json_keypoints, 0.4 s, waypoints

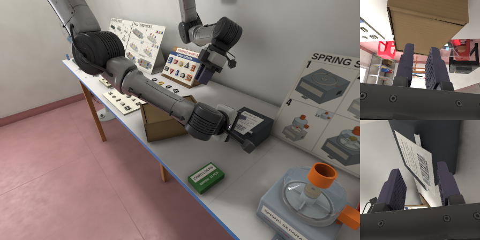R 478 96 92, -4 87 -50, 1 -50 -87, 46. L 283 133 173, -19 -47 -86, 93 -37 0, 20. Base. Camera 749 -318 446, -66 48 -58, 62 79 -5
{"right": {"points": [482.8, -8.2, 151.6, 477.9, 112.2, 120.4, 478.8, 79.3, 63.2]}, "left": {"points": [305.9, 188.7, 277.1, 301.9, 125.3, 173.3, 264.7, 140.0, 173.5]}, "base": [0.0, 0.0, 0.000]}

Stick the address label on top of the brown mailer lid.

{"right": {"points": [483.3, -8.9, 152.0, 478.8, 101.5, 103.4, 479.2, 88.5, 80.9]}, "left": {"points": [306.1, 188.7, 277.2, 302.1, 125.3, 173.4, 264.9, 139.9, 173.6]}, "base": [-0.1, 0.0, 0.000]}
